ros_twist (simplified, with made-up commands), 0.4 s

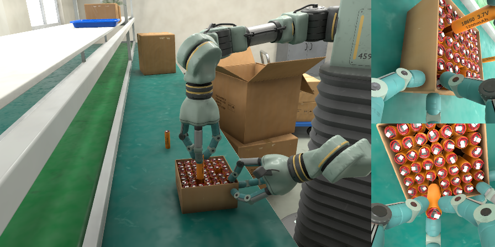R 607 -300 893, 0 0 -100, -1 100 0, 13, tips 0 -14 146, 13 8 146, -12 7 146. L 563 -218 817, 8 -84 -53, 5 -53 85, 21, tips 0 17 146, 17 -9 146, -16 -9 146. Camera 1112 43 1223, -74 -56 -37, -60 80 -2

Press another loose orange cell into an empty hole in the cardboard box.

right_twist: {linear: {x: 0.001, y: 0.001, z: -0.021}, angular: {x: 0.00, y: 0.00, z: 0.00}}
right_gripper: {position: 0.000}
right_thumb: {thumb_x: 0.000, thumb_y: 0.000, thumb_z: 0.000}
right_index: {index_x: 0.000, index_y: 0.000, index_z: 0.000}
right_middle: {middle_x: 0.000, middle_y: 0.000, middle_z: 0.000}
left_twist: {linear: {x: 0.000, y: 0.000, z: 0.000}, angular: {x: 0.00, y: 0.00, z: 0.00}}
left_gripper: {position: 0.006}
left_thumb: {thumb_x: 0.000, thumb_y: 0.000, thumb_z: 0.000}
left_index: {index_x: 0.000, index_y: 0.000, index_z: 0.000}
left_middle: {middle_x: 0.000, middle_y: 0.000, middle_z: 0.000}
